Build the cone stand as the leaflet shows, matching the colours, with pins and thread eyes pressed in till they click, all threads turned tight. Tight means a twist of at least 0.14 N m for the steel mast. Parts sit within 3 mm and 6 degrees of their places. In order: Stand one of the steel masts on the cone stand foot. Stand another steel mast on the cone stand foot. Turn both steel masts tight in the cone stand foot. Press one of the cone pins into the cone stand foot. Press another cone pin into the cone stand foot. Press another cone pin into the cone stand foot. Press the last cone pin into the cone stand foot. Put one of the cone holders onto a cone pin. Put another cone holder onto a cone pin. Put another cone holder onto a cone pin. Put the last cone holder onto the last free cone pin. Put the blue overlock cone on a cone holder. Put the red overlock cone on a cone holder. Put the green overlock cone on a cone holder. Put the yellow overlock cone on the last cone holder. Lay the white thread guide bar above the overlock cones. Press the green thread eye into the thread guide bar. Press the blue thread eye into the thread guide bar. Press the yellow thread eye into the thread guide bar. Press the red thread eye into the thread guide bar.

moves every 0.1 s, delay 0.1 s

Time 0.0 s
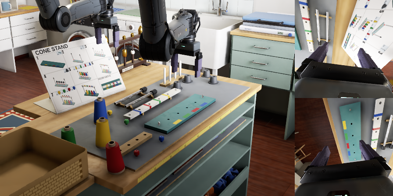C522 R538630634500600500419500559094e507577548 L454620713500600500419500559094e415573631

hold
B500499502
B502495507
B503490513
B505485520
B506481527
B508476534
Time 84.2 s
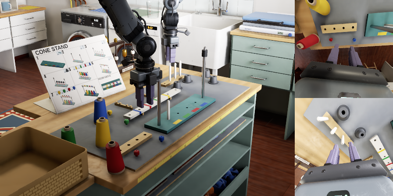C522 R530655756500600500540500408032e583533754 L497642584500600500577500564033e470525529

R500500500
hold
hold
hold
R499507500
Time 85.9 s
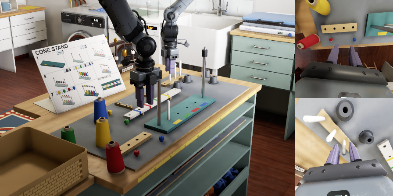C522 R529668755500600500540500408028e579543748 L497642584500600500577500564033e470525529

hold
hold
hold
hold
R500486499
R500472496
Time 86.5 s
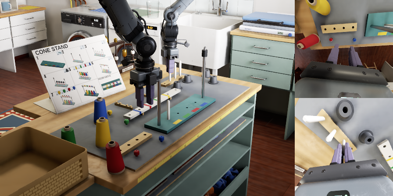C522 R529666755500600500540500408011e580541750 L497642584500600500577500564033e470525529

R498463486e509475514
R496463473
R493474460
R493488451
R492498446
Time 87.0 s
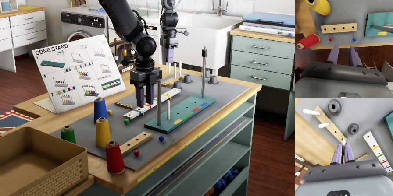C522 R526650735500600500540500408011e582533754 L497642584500600500577500564033e470525529

R491503446e480509488 L500500500
R492504446e478510486
R492504446e478512484
R495504445e480514483
R498503445e480514481
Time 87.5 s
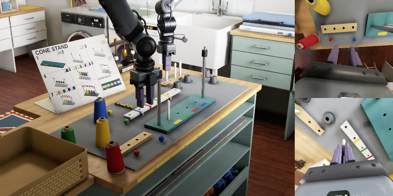C522 R522652705500600500540500408011e570540746 L497642584500600500577500564033e470525529

R502503446e481514480
R505504446e482515479
R509504446
R511503447
R511503447
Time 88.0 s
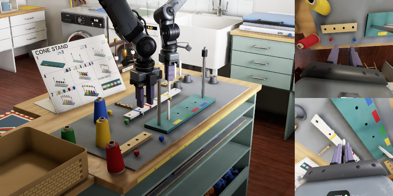C522 R526654679500600500540500408011e561549733 L497642584500600500577500564033e470525529

R511504447
R512506447e485517467
R511508451e486516466
R508512463e492515472
R505515477e498512480
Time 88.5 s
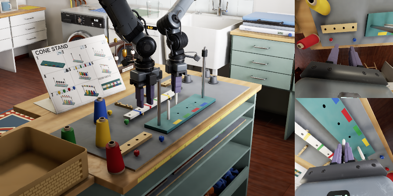C522 R531658652500600500540500408011e553558716 L497642584500600500577500564033e470525529

R503510490
hold
hold
R499500500
hold
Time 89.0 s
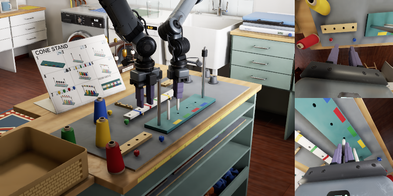C522 R532661649500600500540500408011e554560713 L497642584500600500577500564033e470525529

R500501500
R500503500
R501506500500500501500
R501509499499500501500
R502511500
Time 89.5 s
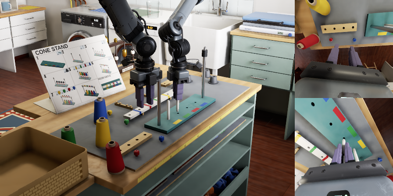C522 R532664649499600499540500408011e554561713 L497642584500600500577500564033e470525529

R501509500
R500508500
R500510500
R500510500
R500512500
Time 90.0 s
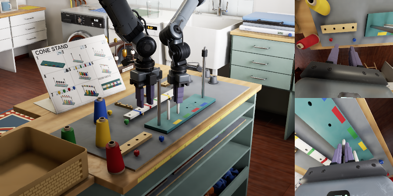C522 R532666649499600499540500408011e555562712 L497642584500600500577500564033e470525529

R501514500
R501511500500500501500
R501510500
R501506501
R501502501
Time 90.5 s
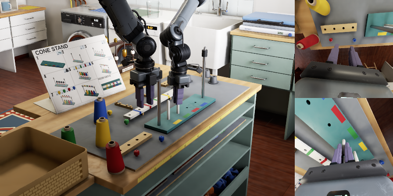C522 R532667649498600499540500409011e556563712 L497642584500600500577500564033e470525529

R501501501
hold
hold
R501501500500500500521
hold
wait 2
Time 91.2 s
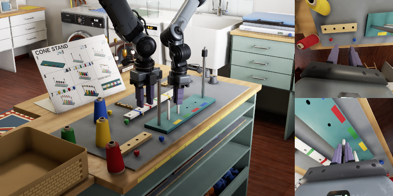C522 R532667649498600499540500409011e556563712 L497642584500600500577500564033e470525529

hold
hold
R499498500
R500487500e495494503
R500474501e493489508
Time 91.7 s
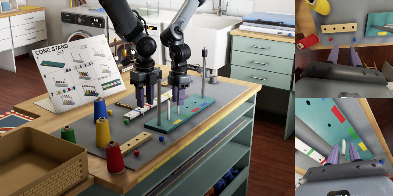C522 R532664649498600499540500409032e555562713 L497642584500600500577500564033e470525529

R500461503e493485511
R500453506
R500455516e496477521
R501463530e495467528
R502477542e505469535
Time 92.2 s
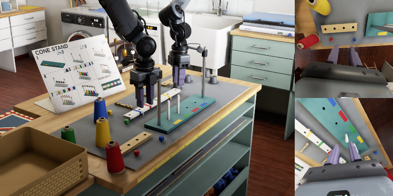C522 R532641659498600499540500409032e552549724 L497642584500600500577500564033e470525529

R502492550500500499500e519478538
R503501552
R501504553
R501505553e535492530
R502506553
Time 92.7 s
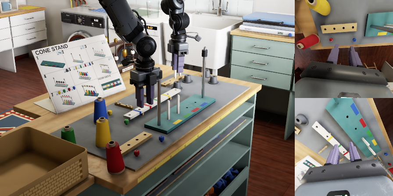C522 R534642688499600499540500408032e567540743 L497642584500600500577500564033e470525529

R502506552
R501505553501500500500
R501505553
R502505552e522487513
R502505552
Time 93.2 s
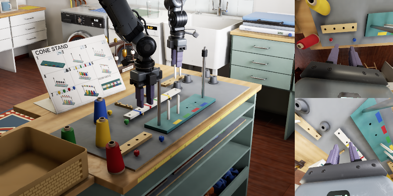C522 R535645714499600500540500409032e583534754 L497642584500600500577500564033e470525529

R501505553500500500500
R502506552
R502505552
R501505552
R501505553e503495503
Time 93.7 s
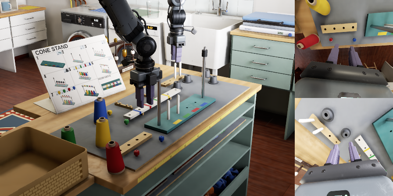C522 R536648743499600499540500409032e592531757 L497642584500600500577500564033e470525529

R502507552e498498501
R501510549e496501499
R501514535e493507497
R501515521501500499500
R501510509
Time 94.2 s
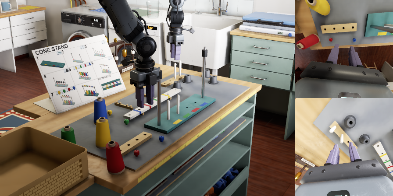C522 R537654765500600500540500409032e589532756 L497642584500600500577500564033e470525529

R499504502
hold
R500500500
R500501500
R500507500
R500514499
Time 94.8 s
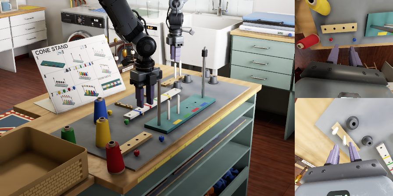C522 R537656766500600500540500408032e588534755 L497642584500600500577500564033e470525529

R501520499
R501524499
R500522499
R500516499
R500508500
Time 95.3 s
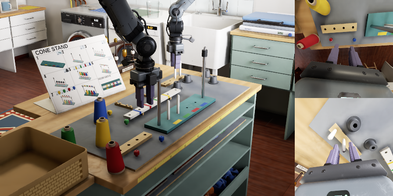C522 R537667765500600500540500409032e584541751 L497642584500600500577500564033e470525529

hold
hold
R499500500500500500468
R500500500
hold
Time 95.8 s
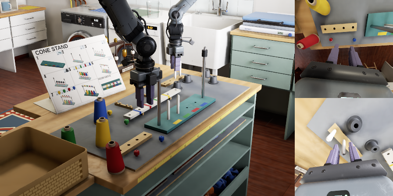C522 R537668765500600500540500409031e584542751 L497642584500600500577500564033e470525529

hold
hold
hold
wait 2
R499487498
R498474492
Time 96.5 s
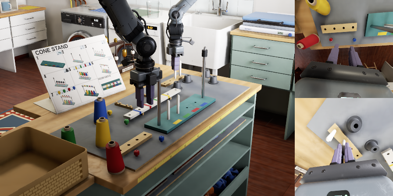C522 R537666765500600501540500408011e585541752 L497642584500600500577500564033e470525529

R495470477e510479511
R493474462e505484507
R490483452e499492502
R489491448e493499498
R489496446e487506494
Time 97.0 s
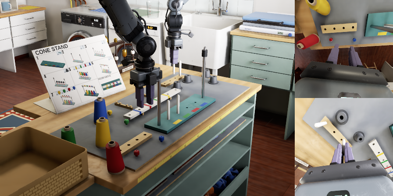C522 R533654747500600500540500409011e586534755 L497642584500600500577500564033e470525529

R488497446e484507492
R489497447e482508490
R489497447e480509488
R489497446499500500500e477509486
R490497446e476510484
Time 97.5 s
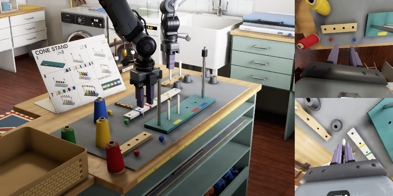C522 R526652715500600500540500408011e575539749 L497642584500600500577500564033e470525529

R495497446e477511482
R501497446
R509497448
R517498450
R524498452
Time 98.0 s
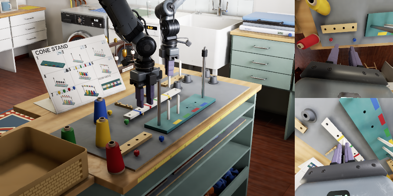C522 R527651688500600500540500409011e566546739 L497642584500600500577500564033e470525529

R529500455e492514484
R531508458
R528516463
R519522475
R508524489
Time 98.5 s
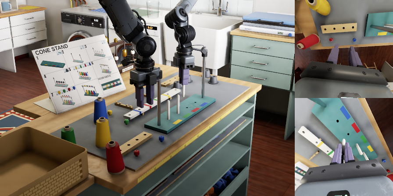C522 R542655665500600500540500409011e564556730 L497642584500600500577500564033e470525529

R502516498
hold
hold
hold
R500503499
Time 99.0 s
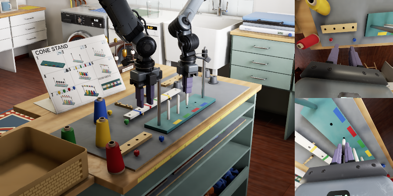C522 R543661664500600500540500409011e565558728 L497642584500600500577500564033e470525529

R501506500500500501500
R501509500
R501510501e500502498
R500509500e499501498
R500508500
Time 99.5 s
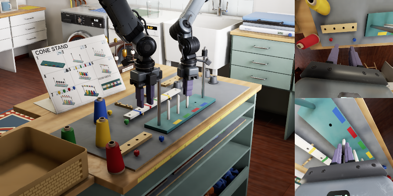C522 R543665664499600500540500409011e565559728 L497642584500600500577500564033e470525529

R500509500
R500510500
R500513500
R500513500
R501511500
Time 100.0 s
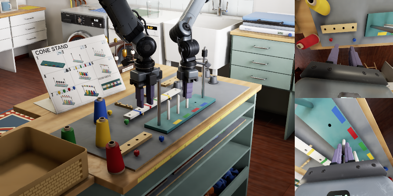C522 R543667664499600499541500409011e566560727 L497642584500600500577500564033e470525529

R501510500
R501506500
R501502500
R501501500
hold
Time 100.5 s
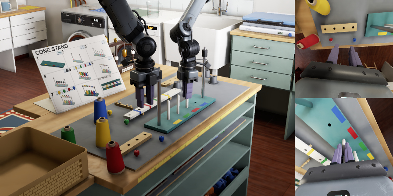C522 R543667664499600499540500409011e566561727 L497642584500600500577500564033e470525529

hold
R501501500500500500521
hold
hold
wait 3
R500498500
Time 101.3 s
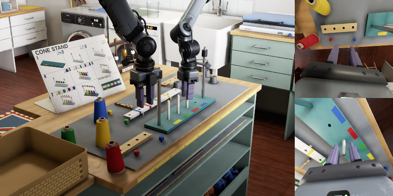C522 R543667664499600499540500409032e566561727 L497642584500600500577500564033e470525529

R500488500
R500475500e496490507
R500463502e494484510
R499455505e494481513
R500456515e499478519
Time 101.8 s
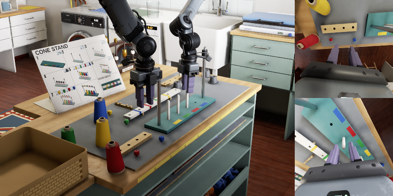C522 R543654664499600499540500409032e564554732 L497642584500600500577500564033e470525529

R500462527e506475525
R500476539e518475530
R501490547e527478531
R501499551
R500504552
